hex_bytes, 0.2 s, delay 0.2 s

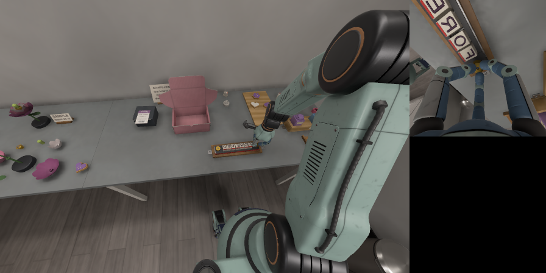R 286 649 373, 0 100 0, 78 0 62, 11, tips 0 -12 144, 15 4 146, -9 10 144. Base. Head -6 57. Camera 700, 0 84 54, 100 0 0

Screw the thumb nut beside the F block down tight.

8008008007FF807820FFF80080D7F97E37E77ED81E7F67EE800800800800800
